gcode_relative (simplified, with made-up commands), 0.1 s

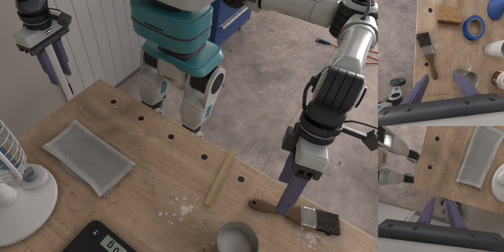R 467 -84 116, 0 1 -100, 99 15 0, 38. L 427 602 126, 22 7 -97, 94 24 23, 80. Camera 769 559 665, -53 -33 -78, -57 82 5

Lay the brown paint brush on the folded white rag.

T2 G91 G1 X-7.3 Y17.8 Z-5.2 A0.0 B0.5 C1.5 S79.7
